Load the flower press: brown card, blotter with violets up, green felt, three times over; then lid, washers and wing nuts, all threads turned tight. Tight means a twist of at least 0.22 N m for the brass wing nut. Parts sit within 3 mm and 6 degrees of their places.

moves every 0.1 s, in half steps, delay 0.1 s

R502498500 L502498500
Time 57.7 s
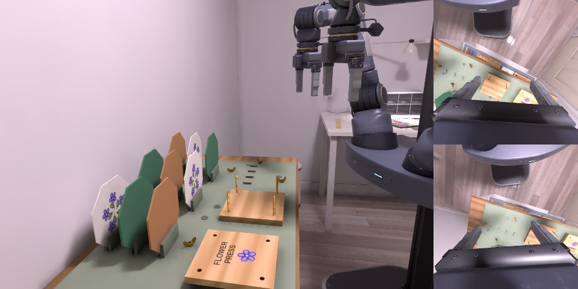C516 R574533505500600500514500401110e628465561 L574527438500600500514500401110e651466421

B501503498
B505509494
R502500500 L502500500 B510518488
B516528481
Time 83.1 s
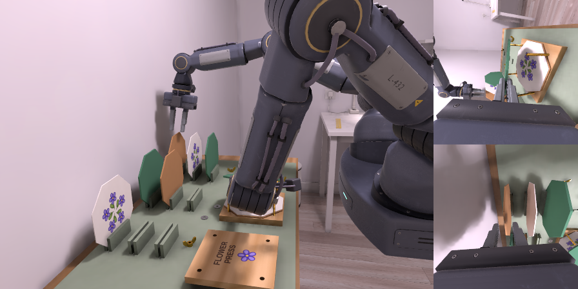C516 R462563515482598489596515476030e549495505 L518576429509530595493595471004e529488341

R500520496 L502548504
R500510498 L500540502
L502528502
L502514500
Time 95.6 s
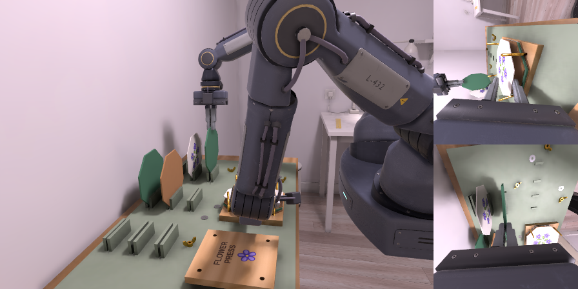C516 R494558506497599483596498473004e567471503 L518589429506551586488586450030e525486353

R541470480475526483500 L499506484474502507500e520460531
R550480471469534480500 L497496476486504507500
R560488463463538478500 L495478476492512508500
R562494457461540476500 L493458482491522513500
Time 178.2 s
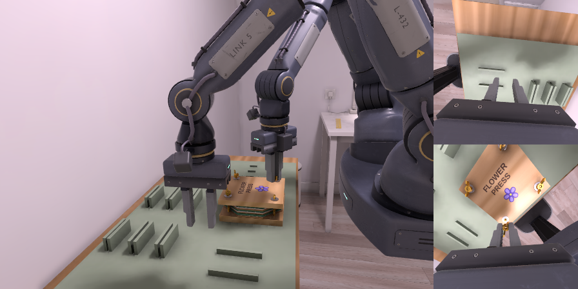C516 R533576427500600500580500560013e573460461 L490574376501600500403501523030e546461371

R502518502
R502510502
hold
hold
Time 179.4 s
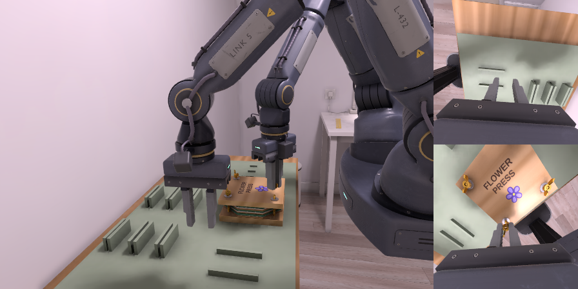C516 R533581427500600500579500562013e570463459 L490574376501600500403501523030e546461371

R502526502
R502522500500502502500
R502514500
R502506500
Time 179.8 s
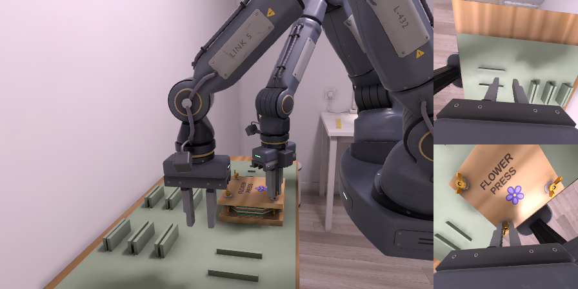C516 R533586427500600500579500562013e568465457 L490574376501600500403501523030e546461371

hold
hold
R502502502500500500517
hold
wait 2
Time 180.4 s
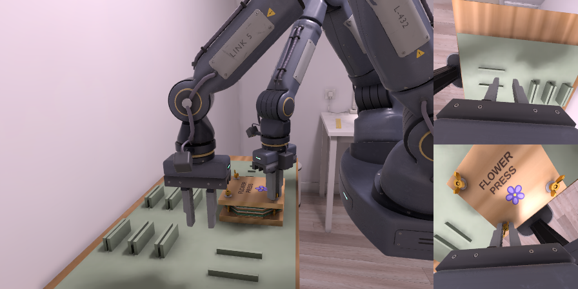C516 R533587426500600500579500561013e568465457 L490574376501600500403500523030e546461371

hold
hold
R502490500 L504498502
R502478500 L504496504
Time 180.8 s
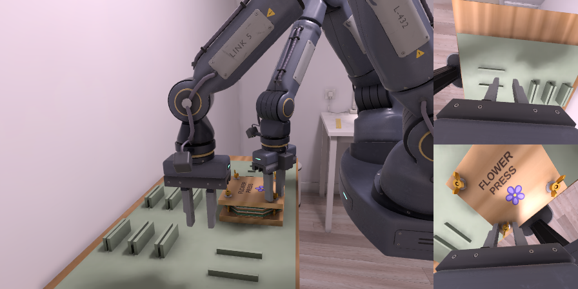C516 R533587427500600500579500561030e568465457 L490574376501600500403501523030e546461371

R502474502498500500500 L511494517500500500540
R502478506498502498500 L520494541500500500540
R499484518496512496515 L536496578500500502540e516488539
R492486534490524495500 L553502617500500502540
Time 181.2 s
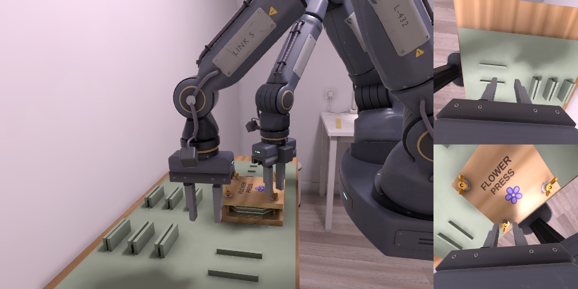C516 R533583427501600500580500560030e570463459 L492574381501600500403500523045e547460372

R487490559481540491500 L566510649500500500540
R482494575475556487500 L573518662500500500540
R477500585469566488500 L573522658500500500529e519506595
R475504586466570492500 L564524637e517512591
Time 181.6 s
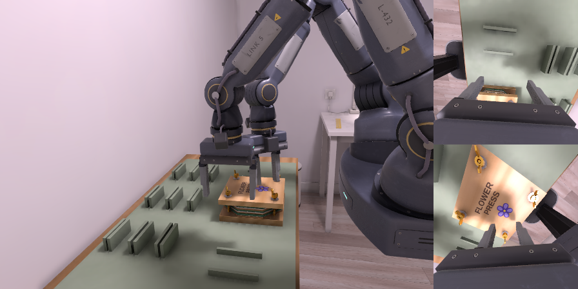C516 R529581440505599484595500531045e569463473 L506577412500600500403500523102e552458386

R478508569468566498500 L545522598
R483512551470562500500 L529520558
R487512527478546501500 L513512523502502500500
R493510510486530503500 L504506506
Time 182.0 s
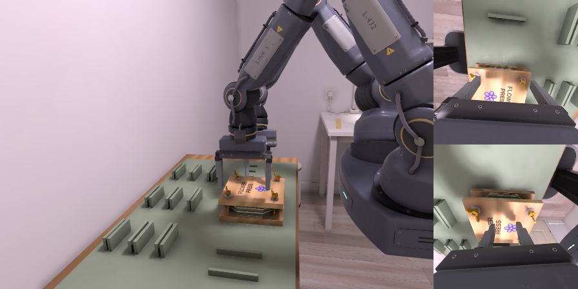C516 R525584454493592460598500483045e570466497 L515581430500600500403500524110e554461402

R498504500492516502500
Re500502502
hold
hold
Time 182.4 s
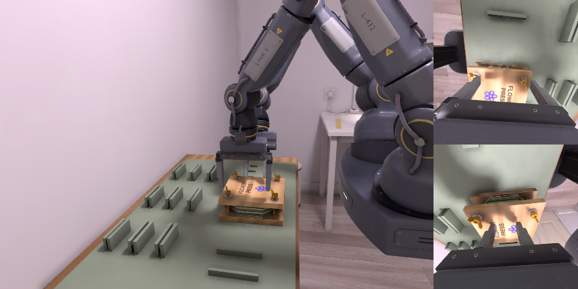C516 R524585454489590458597500475045e570467500 L515582430500600500403500524110e554461402

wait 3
R502500496 L500500498
hold
hold
L502498498
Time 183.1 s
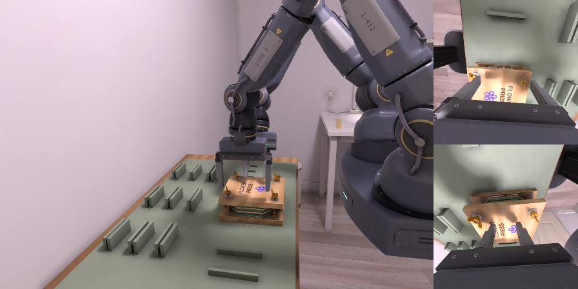C516 R524585453489590458597500476045e570467499 L514582430500600500403500524110e554461401

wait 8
R502506498 L502506498
R502516498 L502514498
R502522498 L502520496
R502520500 L502522496
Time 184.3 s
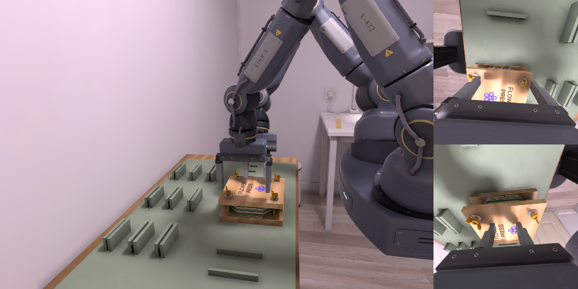C516 R524587453490590458597500476045e568469499 L514584430500600500403500524110e553463402

R502512500 L502516498
R502514500 L500508502
L503502520
L512500537
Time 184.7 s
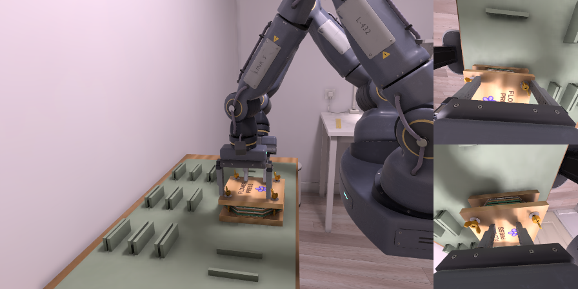C516 R524588453489590458597500476045e567469500 L514587429500600500403500524110e551464403

L528498535
L541498516
L546498491
L541498472
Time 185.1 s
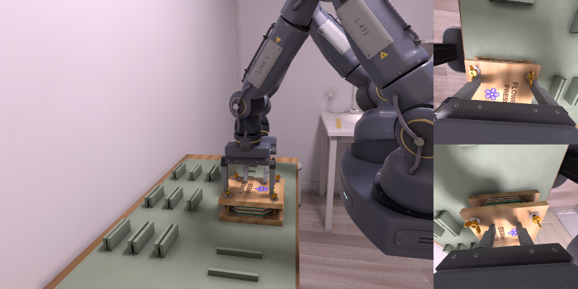C516 R524588453489590457597500476045e567470500 L519587435499600500403499524110e555463407

L521498453
L499500446
L477500453
L462498470
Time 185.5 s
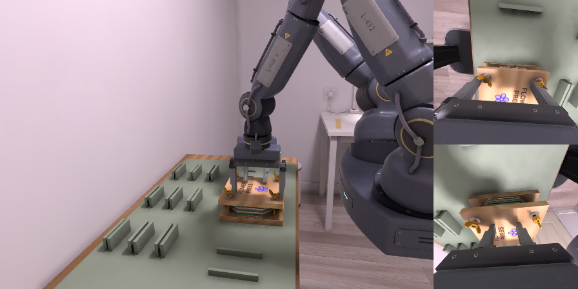C516 R524588453489590457597500476045e567470500 L522587429500600501403500524110e555461403

L456498500e484512505
L459498522
L474498541
L499498552
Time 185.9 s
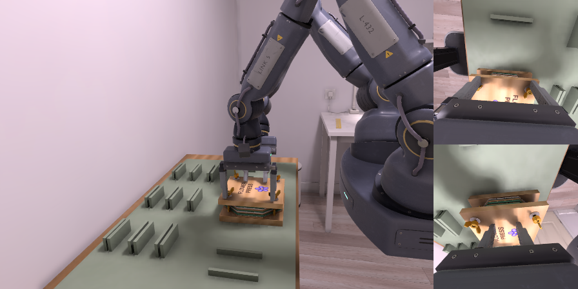C516 R524588453489590457597500476045e567470500 L515587428501600500403501524110e551464403

L523498547
L540498534
L546498505
L545498481
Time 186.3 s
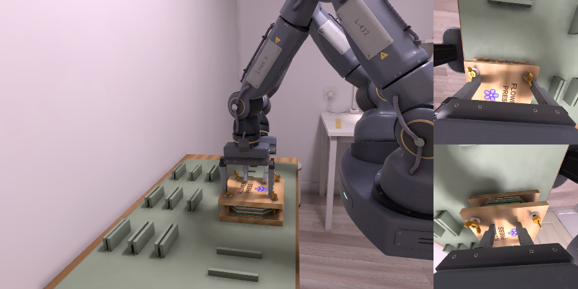C516 R524588453489590457597500476045e567470500 L519587435500600500403500524110e555464407

L530498460
L507498448
L481500449
L468500460
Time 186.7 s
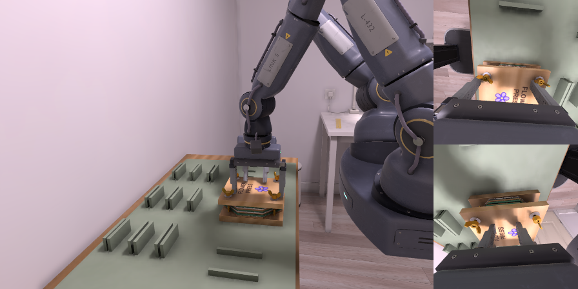C516 R524588453489590457597500476045e567470500 L523587430500600501403499525110e555461403

L457500488
L457498514
L470498536
L491498549
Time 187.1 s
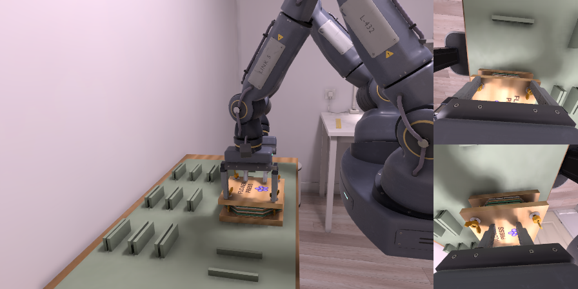C516 R524588453489590457597500476045e567470500 L516587426501600500403501524110e551463401

L515498549e518504537
L531498546e524500531
L545498520
L547500489
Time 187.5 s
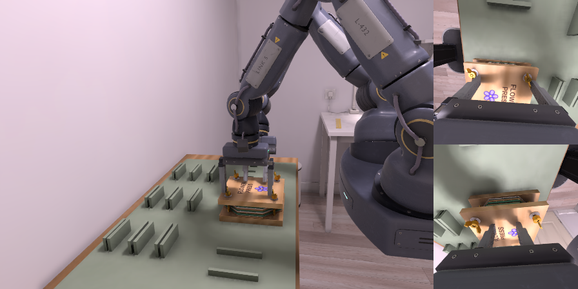C516 R524588453489590457597500476045e567469500 L517587435500600500403500524110e554464407

L534500464
L513500451
L489500447
L473500451
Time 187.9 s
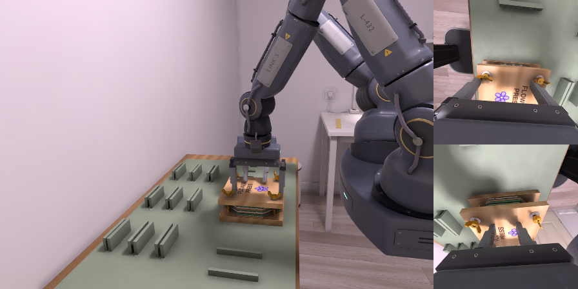C516 R524588453489590457597500476045e567470500 L523587431500600501403499525110e556462404

L461498476
L454498505
L468498530
L483498547
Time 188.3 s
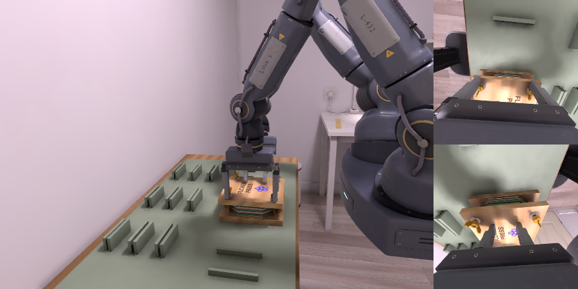C516 R524588453489590457597500476045e567470500 L517587425501600500403501525110e552463401

L507498554
L523498553
L540498530
L548500499
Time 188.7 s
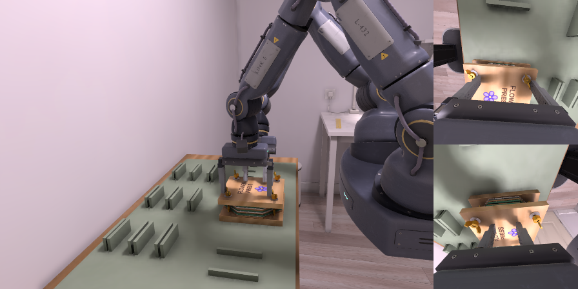C516 R524588453489590458597500476045e568470500 L516587434500600500403500524110e552464406

L539500472e518486493
L522500455e507488482
L499498446
L483500447
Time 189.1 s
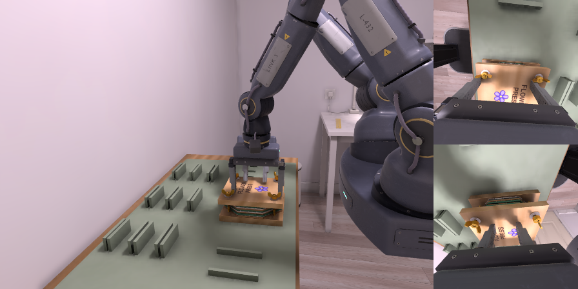C516 R524588453489590457597500476045e567470500 L523587432500600501403499524110e556462405

L466500464
L456500494
L463498522
L476498541
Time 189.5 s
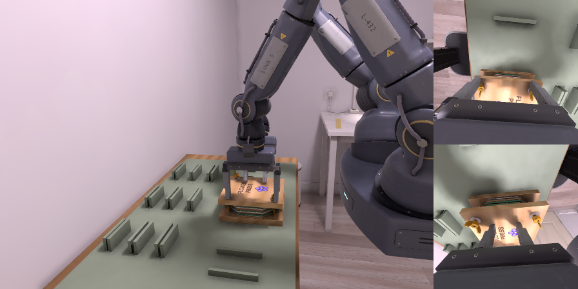C516 R524588453489590457597500476045e567470500 L518587425501600501403501525110e552462401

L497498554
L513498557
L534498540
L547500509
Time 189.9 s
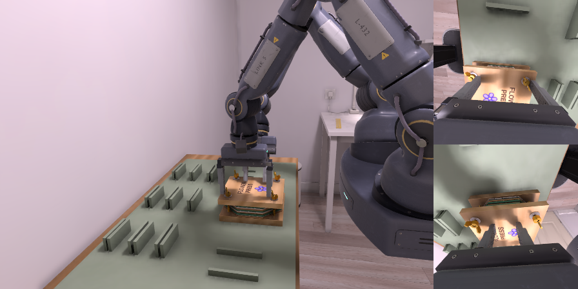C516 R524588453489590458597500476045e568470500 L516587434500600500403500524110e552465406

L541500480
L528500464
L514500469
hold
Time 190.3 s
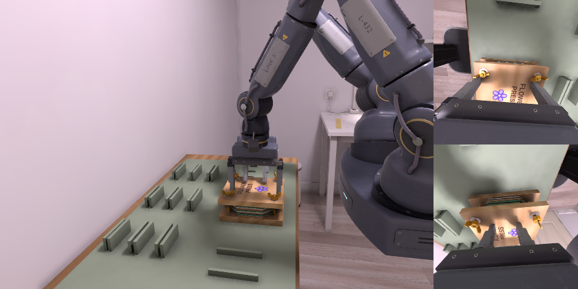C516 R524588453489590457597500476045e568470500 L522587432499600501403499524110e555462404

L504500492
hold
hold
R506510500 L502498502
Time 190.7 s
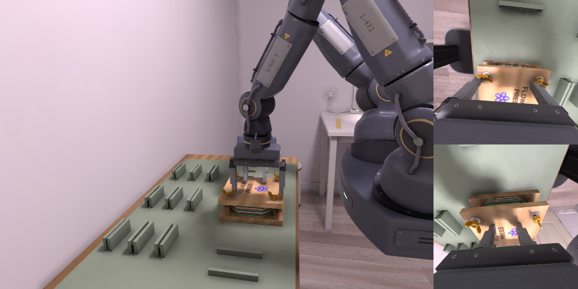C516 R524588453489590457597500476045e568470500 L523587431500600501403499525110e555462404

R506504500 L503494510
R506490500 L503482512
R506476500 L504468506
R506470502506500500500 L502468502
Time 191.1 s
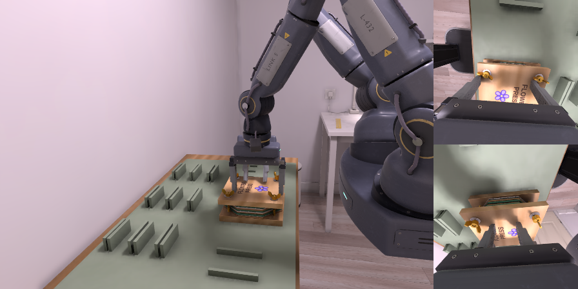C516 R524587453490590458597500476045e568469500 L523585433500600500403500524110e557461404

R510472505514500497540 L502476500502500500460
R517476513526498493540 L500482500508500498460
R521478521536500490540 L498482500512500495460
R523488525543500490540 L494484500518500495500e488494465
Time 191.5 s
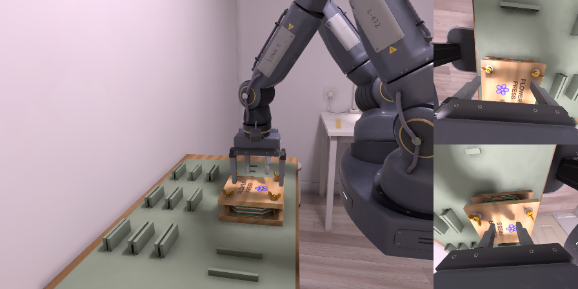C516 R526582455492594466597500476045e573463492 L523580433501600503403500524109e559459400

R521500523545500489540 L494488504522500497460e482496459
R513508515536500492540 L494496504522498495464
R505508510526500495527 L494500504524498495500
R502506506514500497500 L494506506524500495500
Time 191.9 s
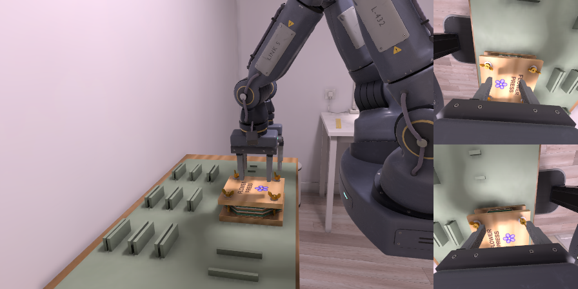C516 R530581459499600494597500476097e575458474 L522577434504599516403500524051e555458392

L494512506524500495500
L496520506522500495500
L498524504522500495500
L500522504518500497500
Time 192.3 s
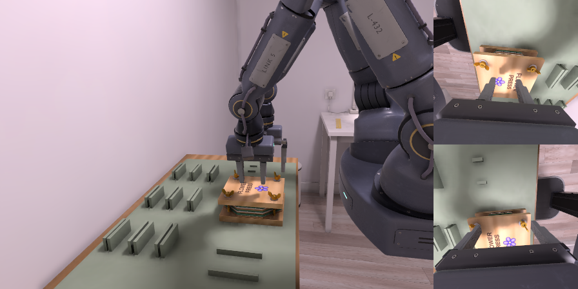C516 R530581460500600500597500476110e574459469 L520581435509594534403500524044e544463380

L500520502514500497500
L502514502
L502506502504500500500
L502500502502500500500
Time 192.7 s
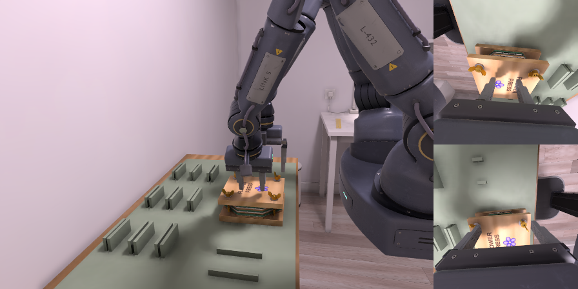C516 R530582460500600500597500476110e574459469 L520584436510590542403500524044e539466376

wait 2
R502500500
hold
R502500502
hold
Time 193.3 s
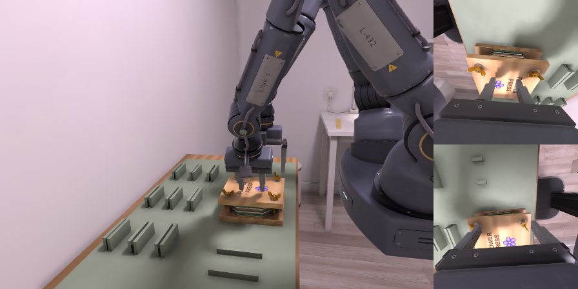C516 R530582460500600500597500476110e574459469 L520585436511590542403500524044e539466376

hold
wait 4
R502506500 L502508500
R504514500 L502516500
R504522500 L502522502
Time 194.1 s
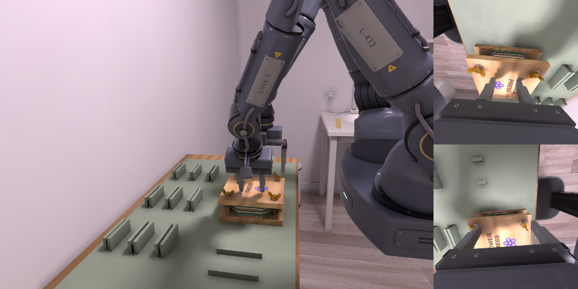C516 R530583460500600500597500476110e573459469 L520586436511590542403500524044e538467376

R502524500 L504520502
R502516500 L504514500
R500508498 L504514500
R497502478 L504514500
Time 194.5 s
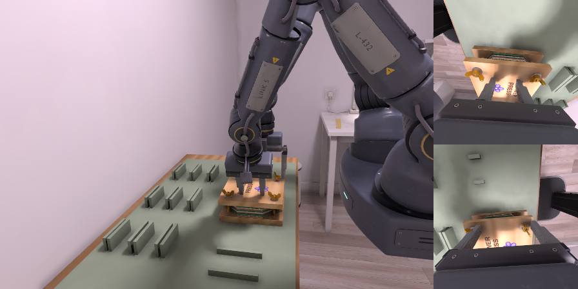C516 R530587460500600500597500476110e570461468 L520588436510590543403500524044e536469376

R490500461
R476498465
R461498484e485514485
R459498510e484514501
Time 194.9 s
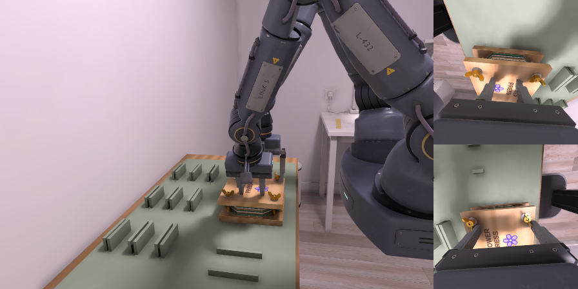C516 R527587454500600500597500476110e569463465 L520588436510590543403500524044e536469376

R463498528
R478498545
R501498556
R525498547
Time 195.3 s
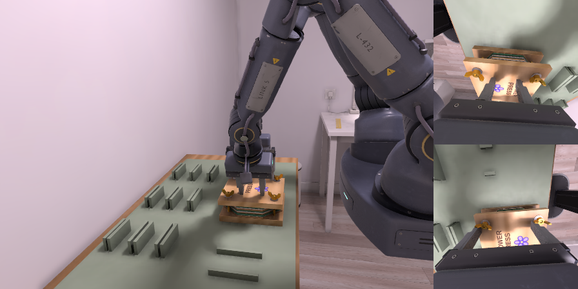C516 R521587459500600500597500476110e566465467 L520588436510590543403500524044e536469376

R542498530 L504514500
R546498501
R545498479
R532500460
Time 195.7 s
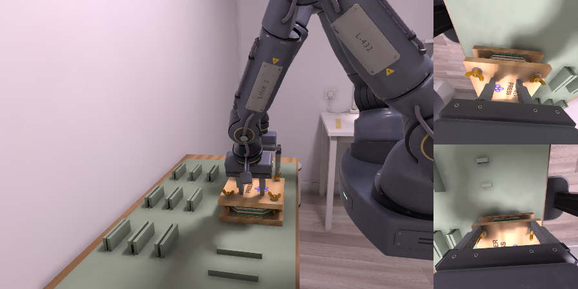C516 R529587463499600500597501476110e570462470 L520588436511590543403500524044e537469376

R505498448
R479498453
R464498468
R458500496
